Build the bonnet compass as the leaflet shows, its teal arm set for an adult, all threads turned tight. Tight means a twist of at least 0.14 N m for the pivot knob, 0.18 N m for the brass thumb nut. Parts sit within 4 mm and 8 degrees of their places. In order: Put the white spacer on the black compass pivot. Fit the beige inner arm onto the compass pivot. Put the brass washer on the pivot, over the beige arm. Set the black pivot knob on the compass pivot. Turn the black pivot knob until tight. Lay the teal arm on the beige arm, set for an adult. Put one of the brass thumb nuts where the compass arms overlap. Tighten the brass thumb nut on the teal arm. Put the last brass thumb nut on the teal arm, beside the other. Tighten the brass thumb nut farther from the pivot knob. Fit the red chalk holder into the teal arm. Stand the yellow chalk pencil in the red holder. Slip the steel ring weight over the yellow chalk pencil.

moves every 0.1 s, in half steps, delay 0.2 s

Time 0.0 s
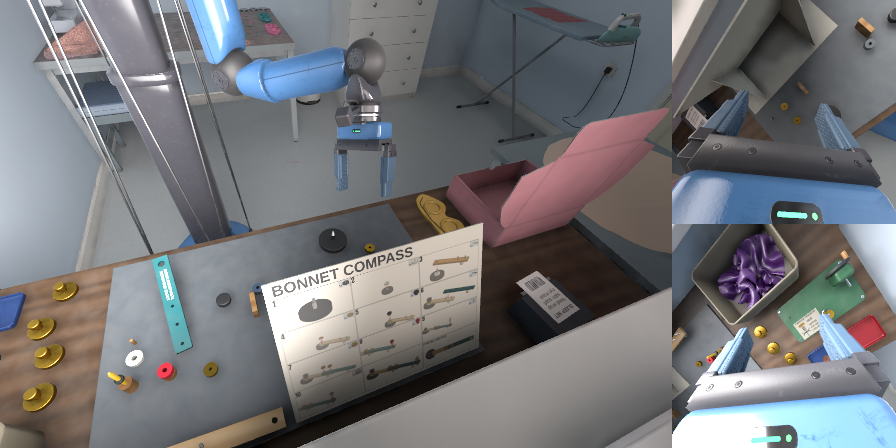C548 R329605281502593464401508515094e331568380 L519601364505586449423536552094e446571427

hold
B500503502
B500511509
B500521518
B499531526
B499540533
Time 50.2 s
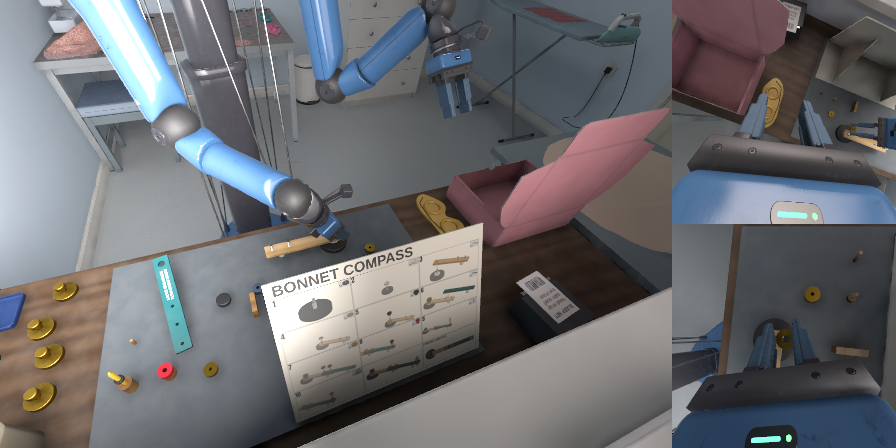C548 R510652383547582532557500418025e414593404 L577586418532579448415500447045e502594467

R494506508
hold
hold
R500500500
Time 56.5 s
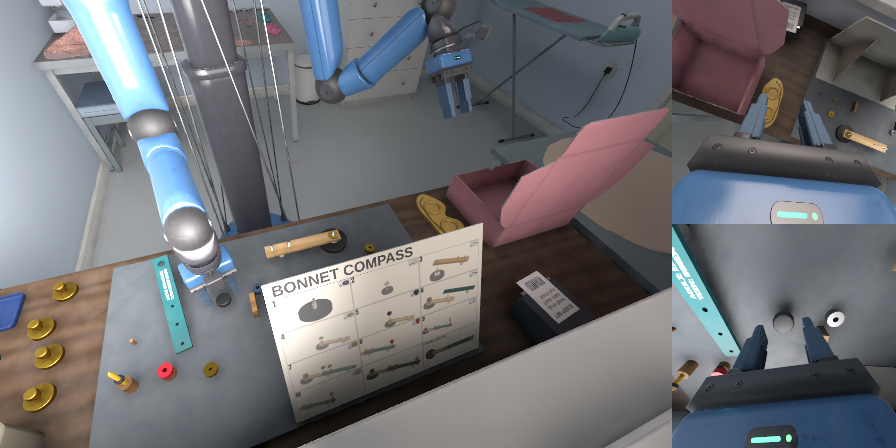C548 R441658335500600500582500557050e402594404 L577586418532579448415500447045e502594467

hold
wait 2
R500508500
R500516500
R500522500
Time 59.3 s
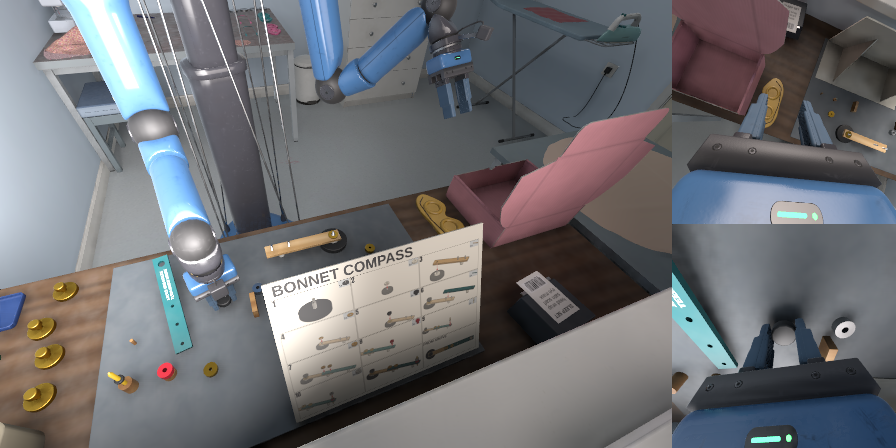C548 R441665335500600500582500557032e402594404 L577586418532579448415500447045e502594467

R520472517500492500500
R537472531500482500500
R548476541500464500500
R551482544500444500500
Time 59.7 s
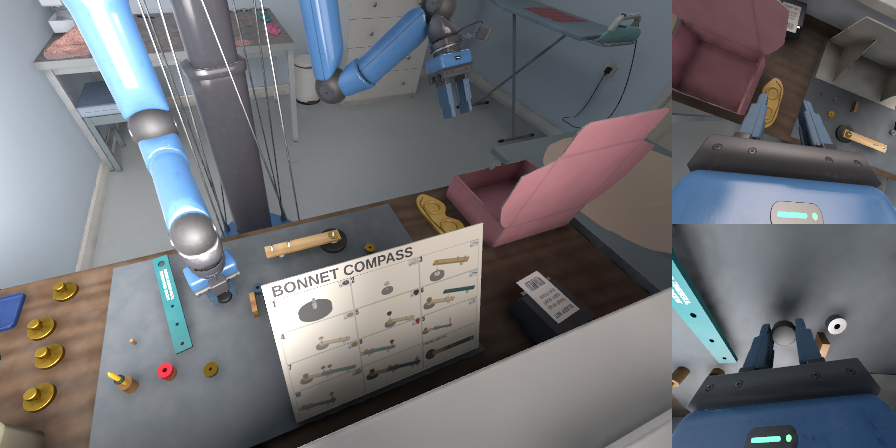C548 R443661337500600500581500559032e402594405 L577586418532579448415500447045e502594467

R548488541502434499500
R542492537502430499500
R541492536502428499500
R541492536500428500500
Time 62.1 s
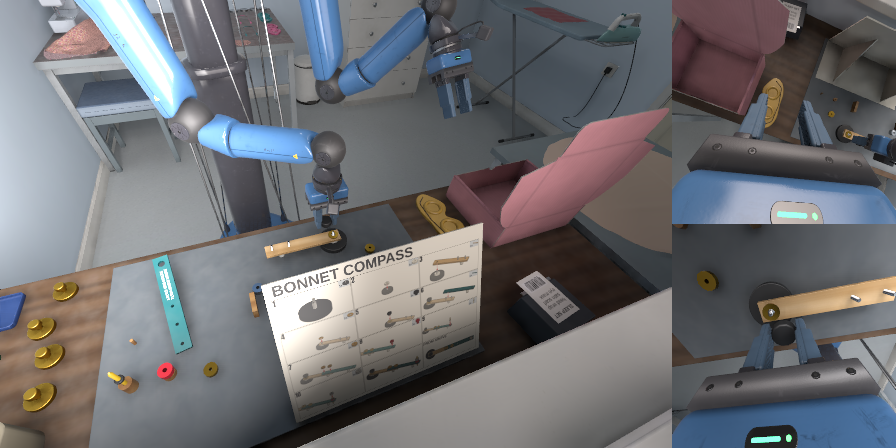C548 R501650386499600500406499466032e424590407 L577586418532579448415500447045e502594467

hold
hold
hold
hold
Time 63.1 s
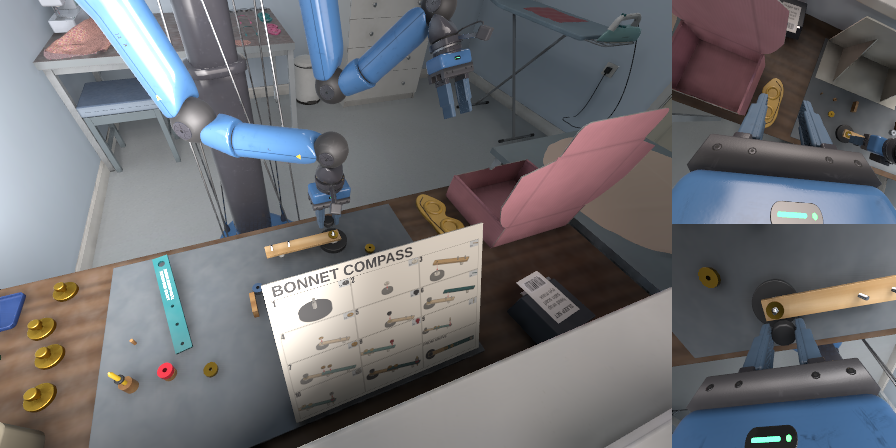C548 R502651387500600500406500466032e424590407 L577586418532579448415500447045e502594467

R514508488
R508504493
hold
R499500498
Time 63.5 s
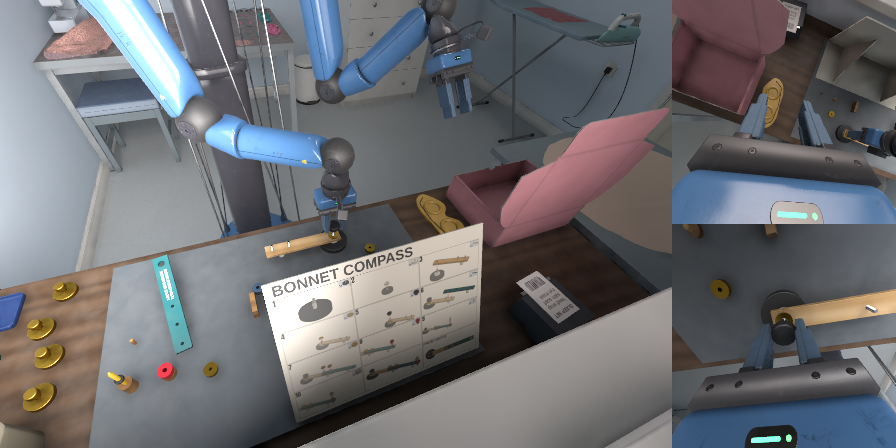C548 R506652384501600500406501466032e428589406 L577586418532579448415500447045e502594467

hold
hold
R500502500
R498506501
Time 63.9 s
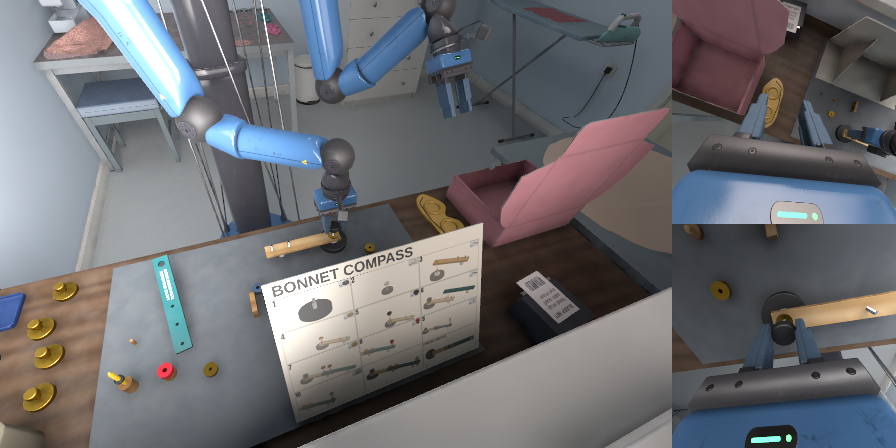C548 R506652383501600500406501466032e429588405 L577586418532579448415500447045e502594467

R498506501
R500506500
R500508500
R500510500
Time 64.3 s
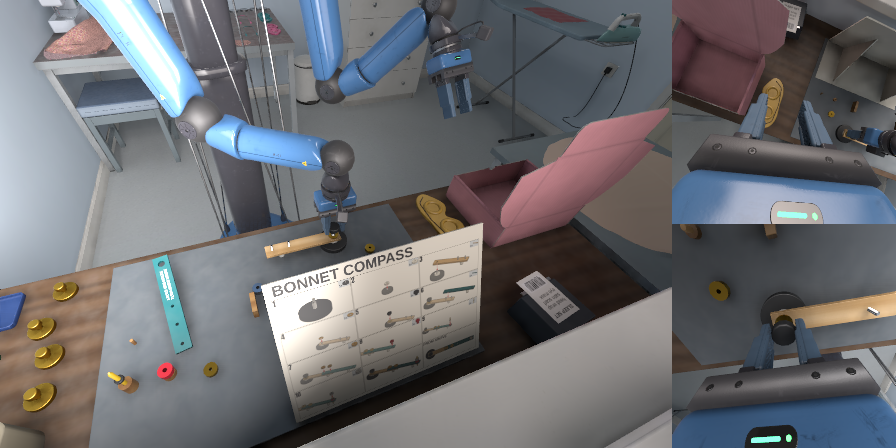C548 R506654383501600500406501466032e428588405 L577586418532579448415500447045e502594467

R500508500
R500504500
R500504500
hold
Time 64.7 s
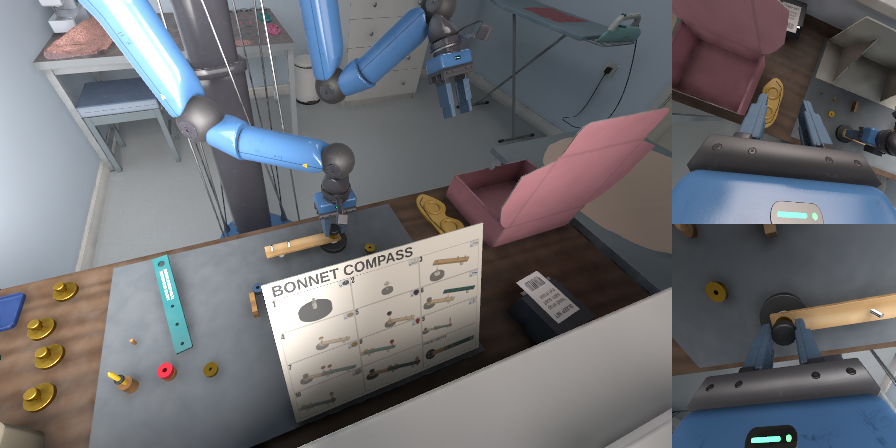C548 R506655384500600500406500466032e429588405 L577586418532579448415500447045e502594467

hold
R500504500500548500504
R500504500502594499500
R500504500502610499500
R500504500500612500500
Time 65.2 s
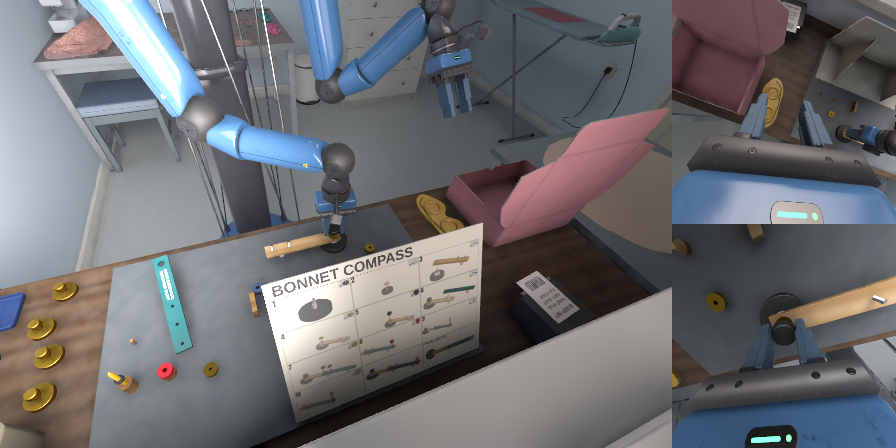C548 R506655384500600500401500490032e429588405 L577586418532579448415500447045e502594467

R500504500500614500500
R500504500502614499500
R500504500500612500500
R500504500500612500500
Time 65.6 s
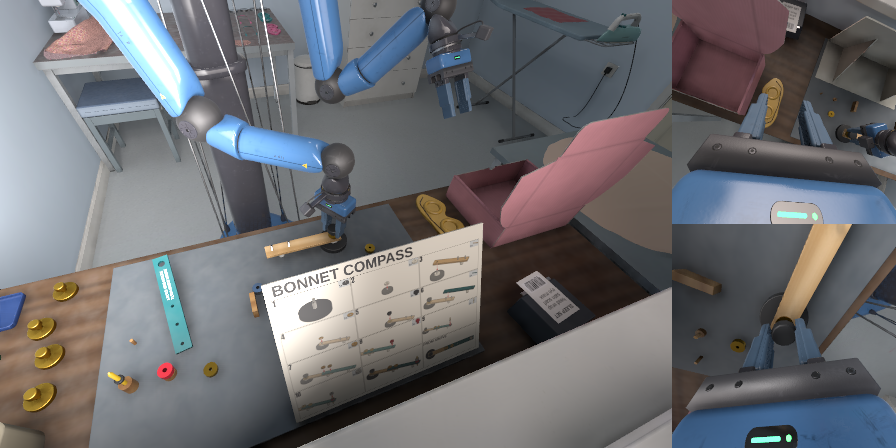C548 R505655384500600500426500568032e429588405 L577586418532579448415500447045e502594467

R500504500500614500500
R500504500500614500500
R500504500500612500500
R502504499500612500500
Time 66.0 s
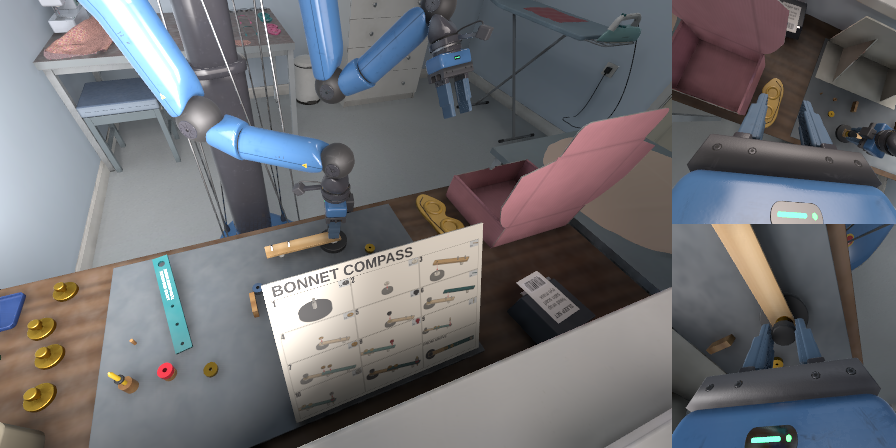C548 R505655384500600500513500599032e429588405 L577586418532579448415500447045e502594467

R500504497500614500500
R500504497500614500500
R500504497500612500500
R499504498500612500500
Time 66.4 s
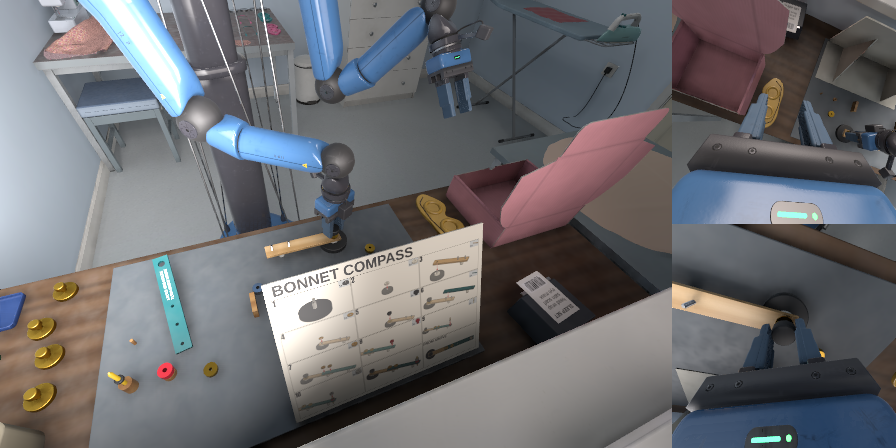C548 R505655384500600500577500564032e429588405 L577586419532579448415500447045e502594467

R499504498500614500500
R499504498500614500500
R499504498500612500500
R499504498500612500500
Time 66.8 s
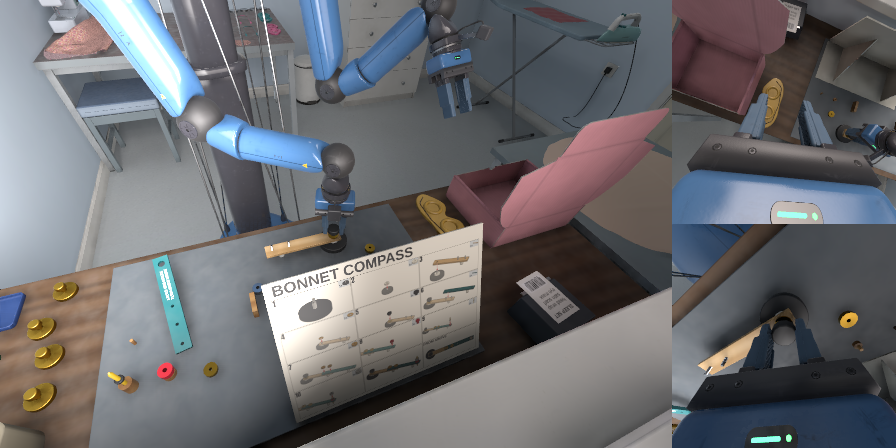C548 R506656384500600500597500474032e429588405 L577586418532579448415500447045e502594467

R499504498500612500500
R499504498500614500500
R499504498500614500500
R499504498500606500510
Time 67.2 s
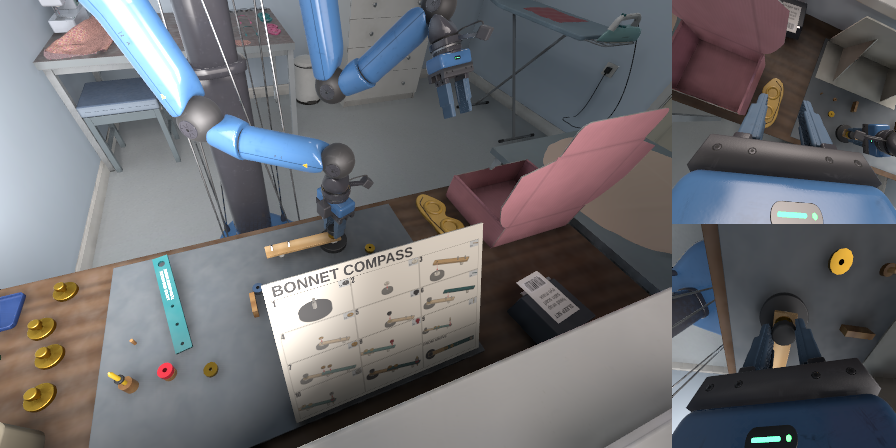C548 R506656384500600500554500416032e429588405 L577586418532579448415500447045e502594467

R499502498500566500506
R499500498500516500500
R499500498500454500500
R500498500500406500500
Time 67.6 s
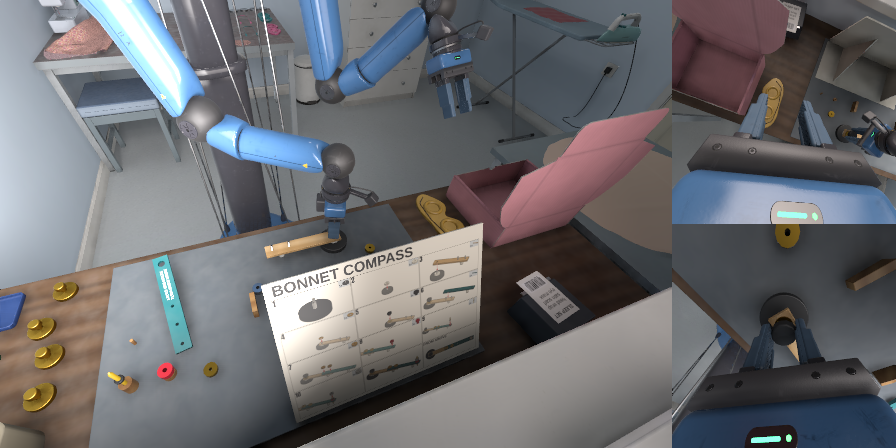C548 R506656384500600500497500400032e429588405 L577586418532579448415500447045e502594467

R500498500500388500500
R500498500499384498500
R500500500500382500500
R498500501500382500500
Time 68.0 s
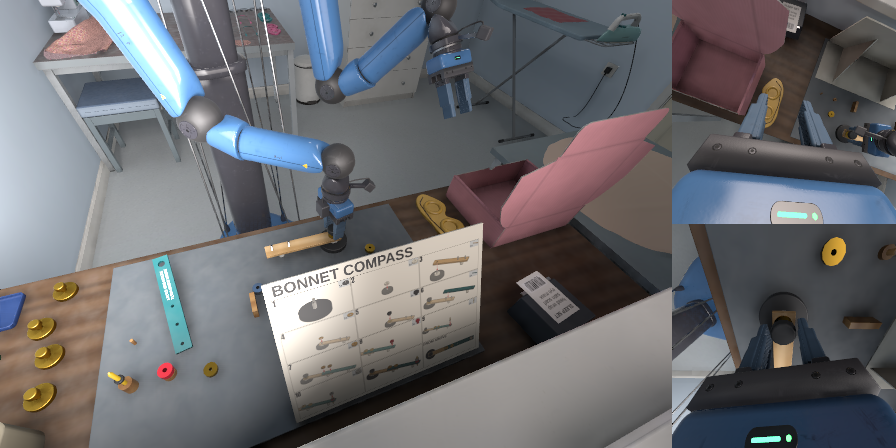C548 R506656383500600500561500421038e429588405 L577586418532579448415500447045e502594467

R500500500500382500500
R500500500500384500500
R500500500500384500500
R500500500500382500500
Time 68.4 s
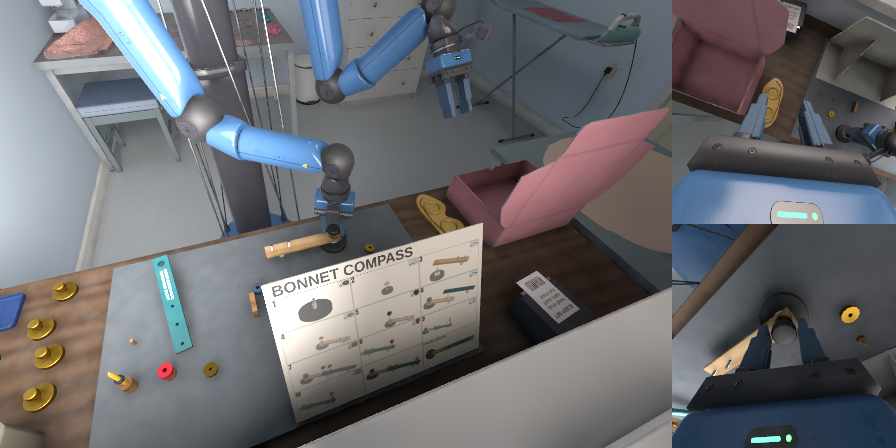C548 R506656384500600500600500499038e429588405 L577586418532579448415500447045e502594467

R500500500500382500500
R500498500500384500500
R500498500500384500500
R500500500499382498500
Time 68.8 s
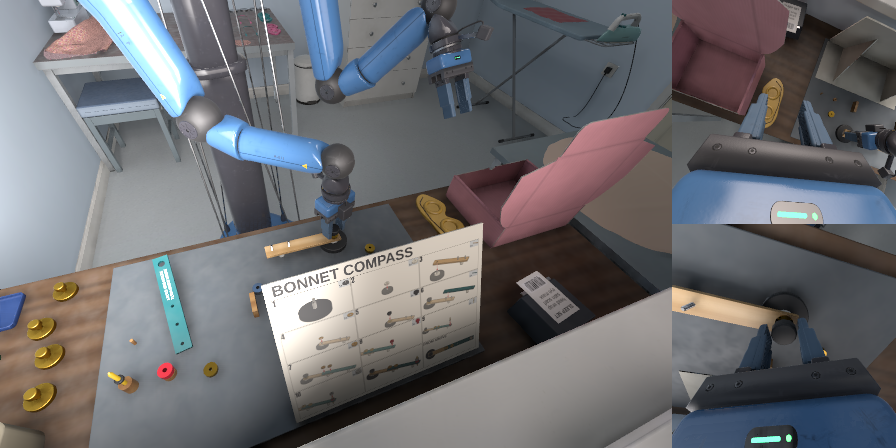C548 R506656384500600500564500577038e429588405 L577586418532579448415500447045e502594467

R500500500499382498500
R498500501500384500500
R498500501498384501500
R500500500498382501500
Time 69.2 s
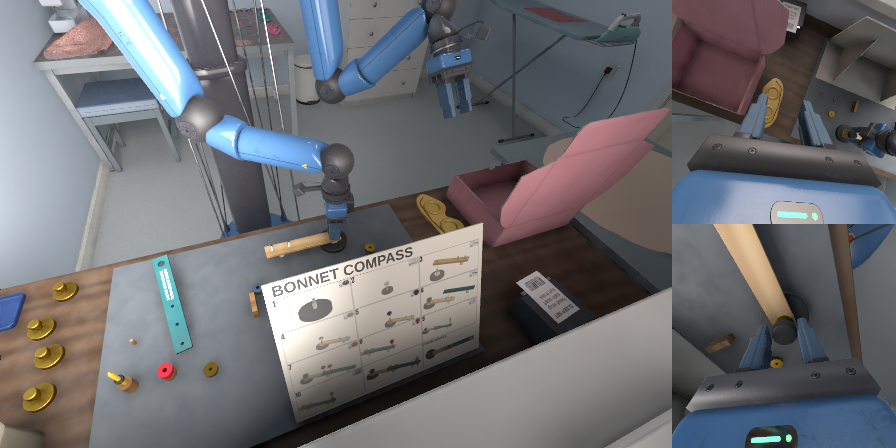C548 R506656384501600500480500598038e429588405 L577586418532579448415500447045e502594467

R500498500500382500500
R500498500500384500500
R500500500500384500500
R500500500500382500500
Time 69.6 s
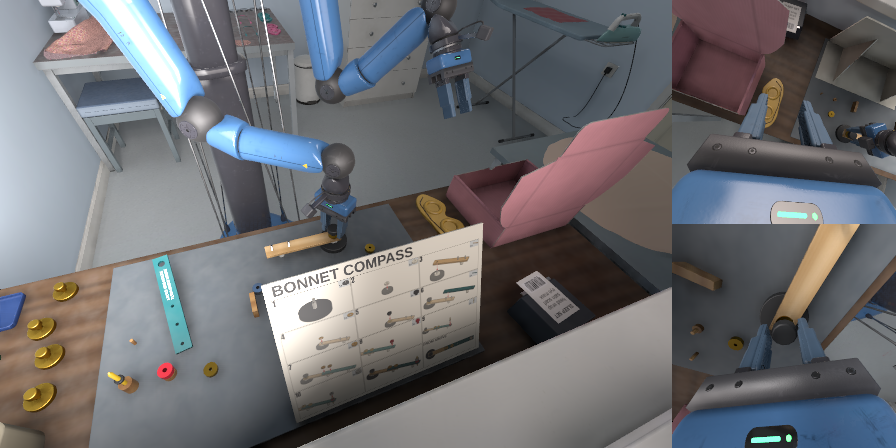C548 R506655384500600500411500545038e429588405 L577586418532579448415500447045e502594467

R500500500499382498500
R500500500499382498500
R500500500500384500500
R500500500500392500489
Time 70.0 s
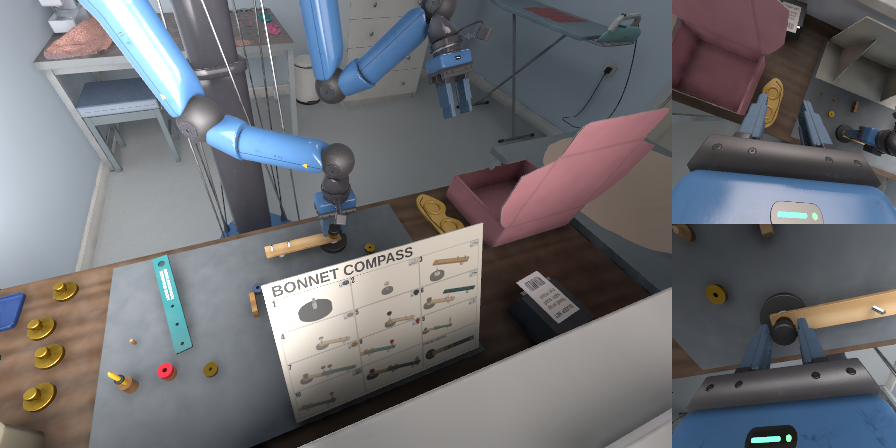C548 R506656384500600500409500459038e429588405 L577586418532579448415500447045e502594467

R500500500500432500500
R498500501500476500500
hold
hold
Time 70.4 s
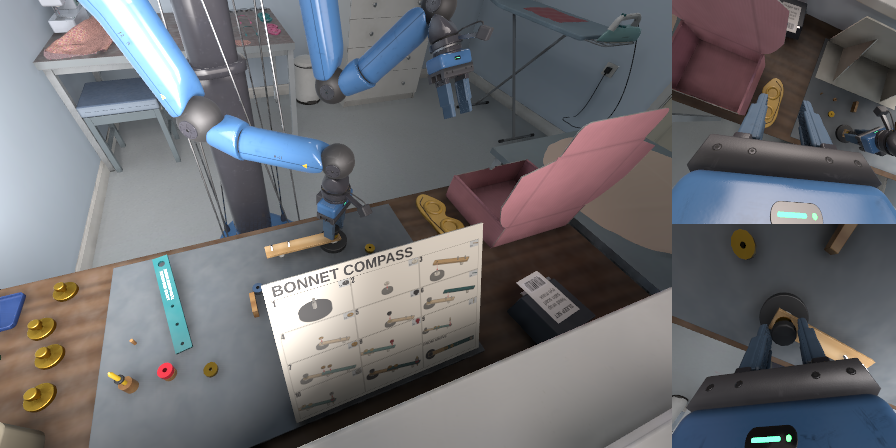C548 R506656384500600500451500413038e429588405 L577586418532579448415500447045e502594467

hold
hold
R500500500500500500492
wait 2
R500502500500550500500
R500502500500600500500
R500502500500616500500
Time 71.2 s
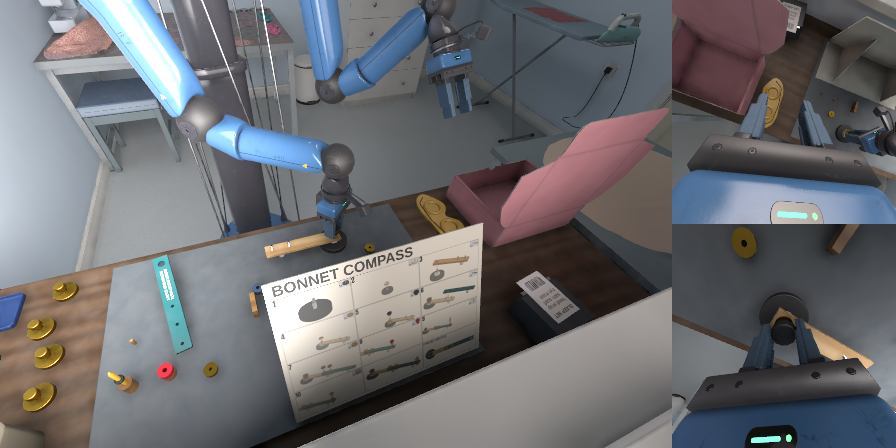C548 R506656384500600500451500413032e429588405 L577586418532579448415500447045e502594467

R500502500500616500500
R500502500500618500500
R500504500500618500500
R500504500502618499500
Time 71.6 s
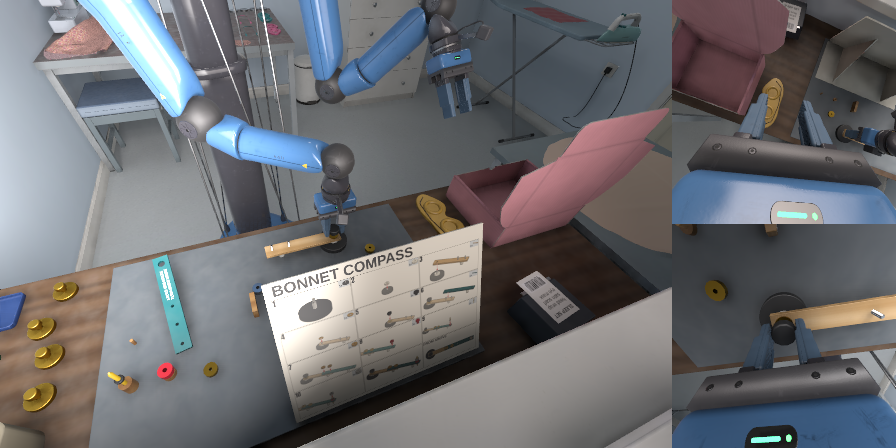C548 R506656384500600500403500475032e429588405 L577586418532579448415500447045e502594467

R500504500502618499500
R500504500500618500500
R500504500500618500500
R500504500500618500500
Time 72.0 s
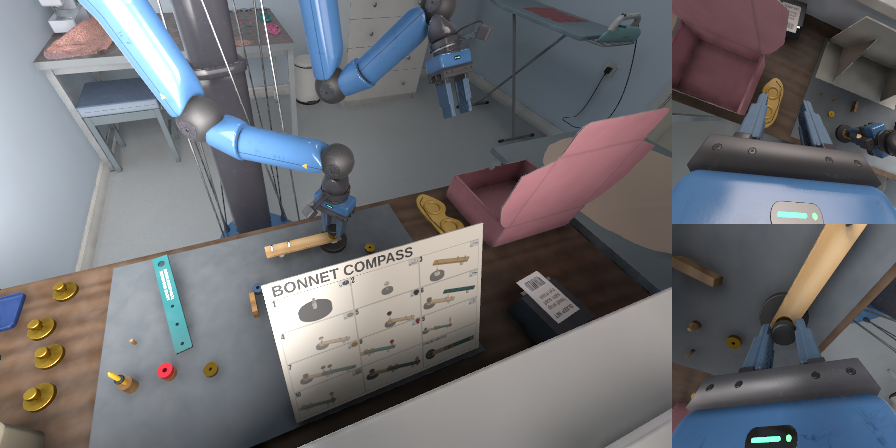C548 R506656384500600500427500569032e429588405 L577586418532579448415500447045e502594467

R500504500500618500500
R500504500502618499500
R500504500502618499500
R500504500500618500500
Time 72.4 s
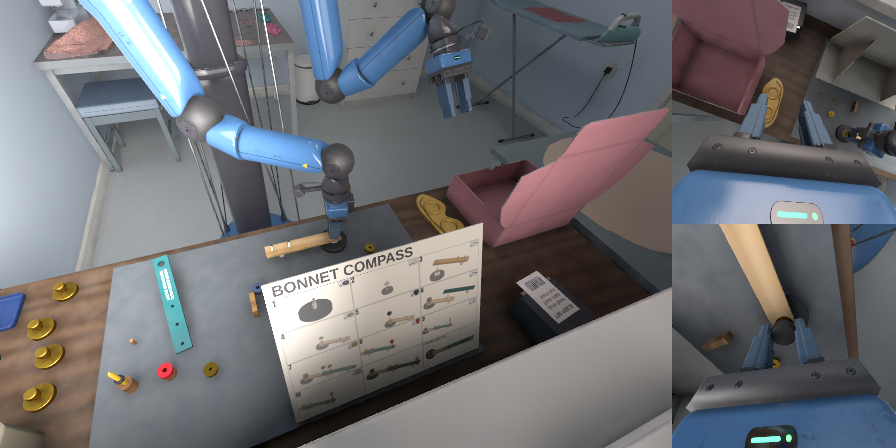C548 R506656384500600500508500600032e429588405 L577586418532579448415500447045e502594467

R500504500500618500500
R500504500502618499500
R500504500502618499500
R500504500502618499500
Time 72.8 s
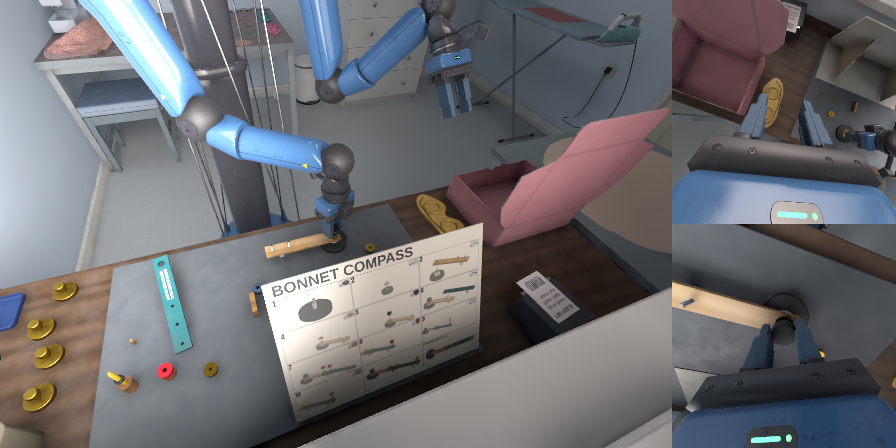C548 R506656384500600499576500565032e429588405 L577586418532579448415500447045e502594467

R500504500502618499500
R500504500502618499500
R500504500502618499500
R500504500500618500500
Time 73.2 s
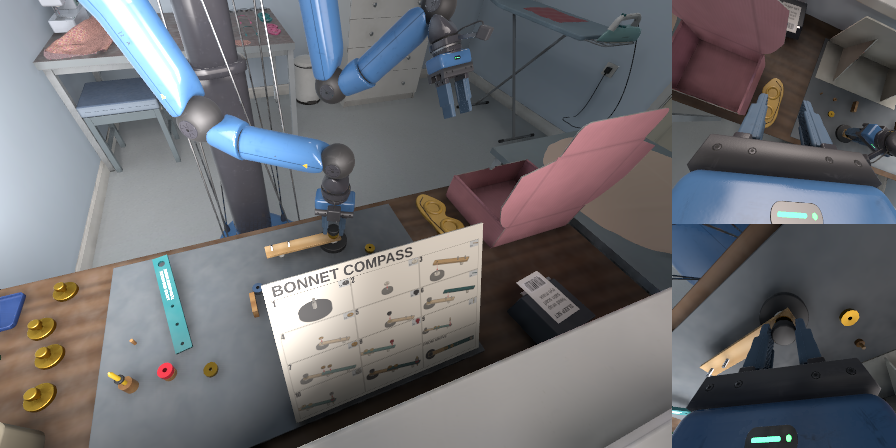C548 R506656384500600500598500481032e429588405 L577586418532579448415500447045e502594467

R500504500500618500500
R500504500500618500500
R499504498500610500510
R499502498500568500506
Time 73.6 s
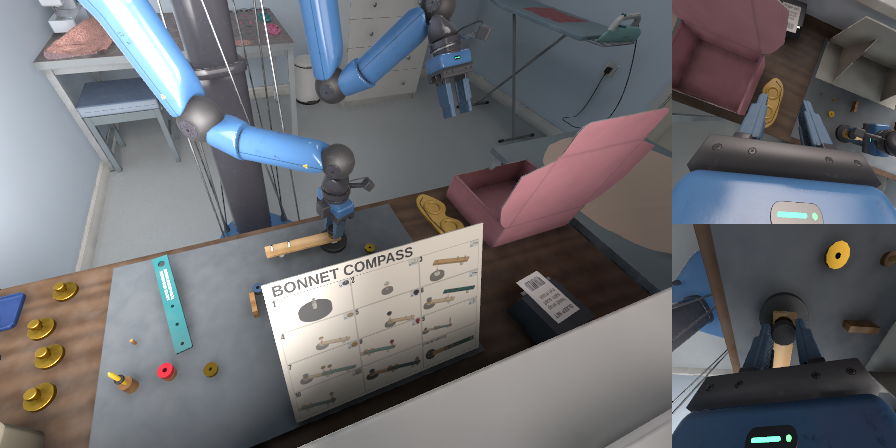C548 R506656384500600500547500412032e429588405 L577586418532579448415500447045e502594467

R500500500500516500500
R500498500500454500500
R500498500499406498500
R500498500499388498500
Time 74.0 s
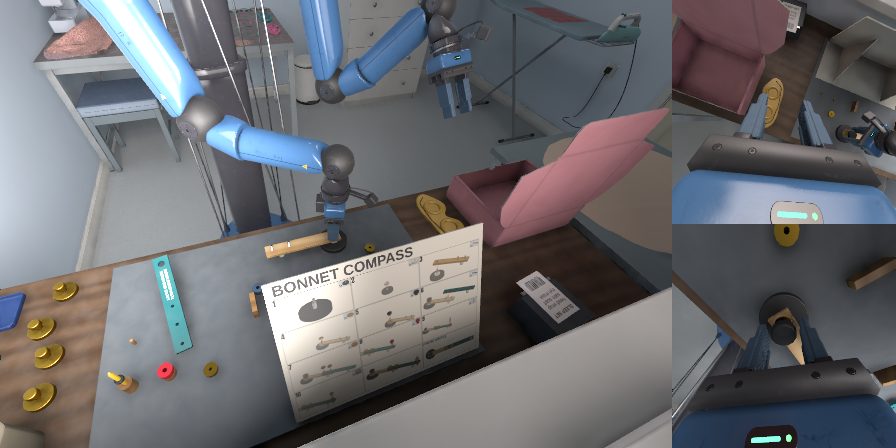C548 R506656384500600500503500400042e429588405 L577586418532579448415500447045e502594467

R500500500500384500500
R500500500500382500500
R500500500500382500500
R500500500500382500500
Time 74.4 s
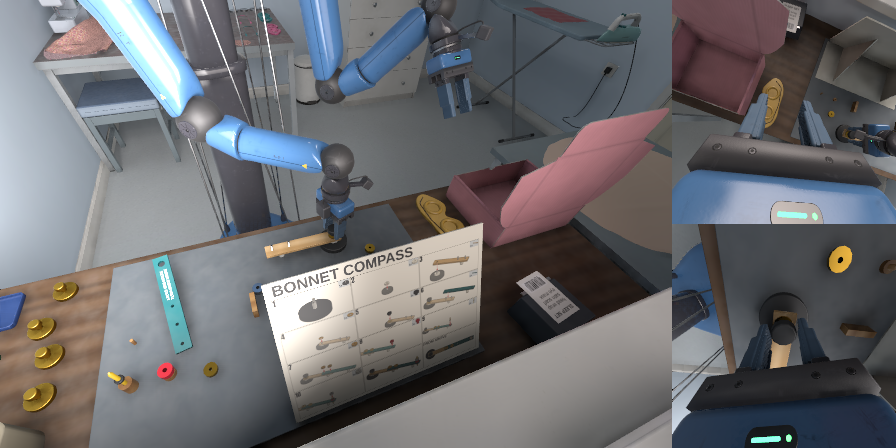C548 R506656384501600500577500437038e429588405 L577586418532579448415500447045e502594467

R500498500500384500500
R500498500500384500500
R500500500499382498500
R500500500499382498500
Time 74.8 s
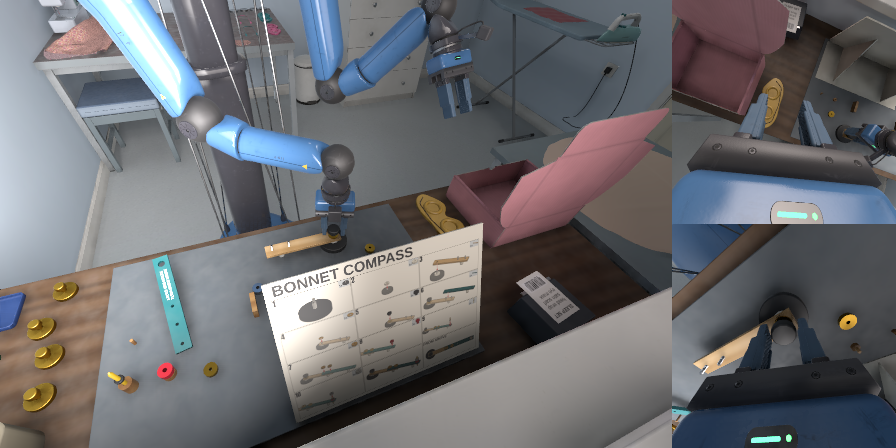C548 R506656384500600500600500510038e429588405 L577586418532579448415500447045e502594467

R498500501498384501500
R498500501498384501500
R500500500500382500500
R500500500500382500500
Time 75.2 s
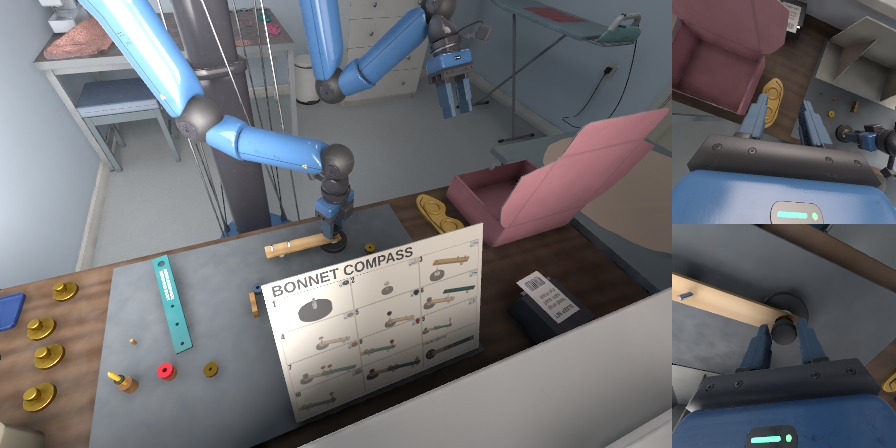C548 R506656384501600500555500584038e429588405 L577586418532579448415500447045e502594467

R500498500500384500500
R500498500500384500500
R500500500499382498500
R499500498499382498500
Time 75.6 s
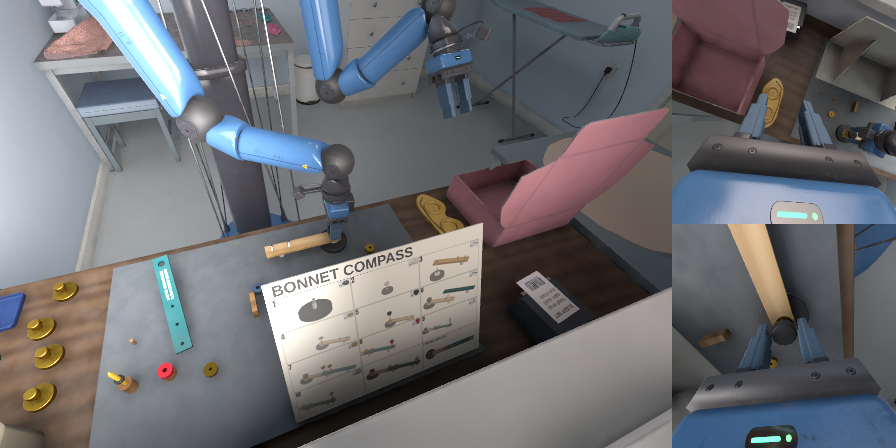C548 R506656384500600500469500595038e429588405 L577586418532579448415500447045e502594467

R500500500500382500500
R500500500498384501500
R500500500498384501500
R498500501500382500500
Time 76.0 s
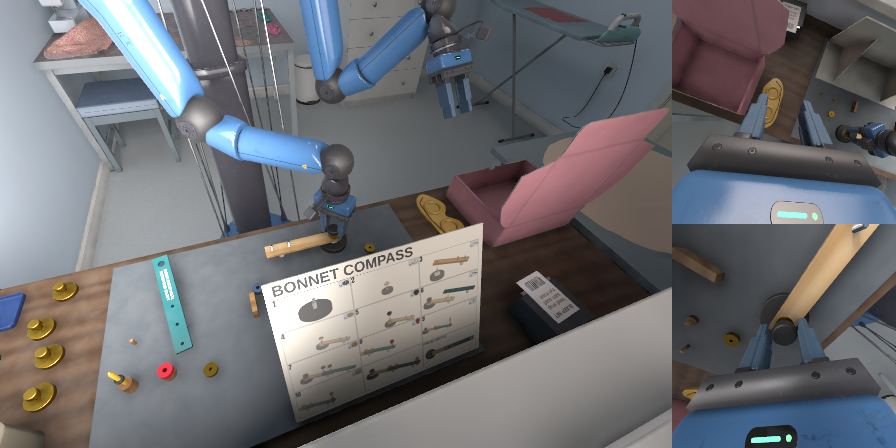C548 R506656384500600500403500524038e429588405 L577586418532579448415500447045e502594467

R500498500500382500500
R500498500499384498500
R500500500500392500489
R498502501500432500500
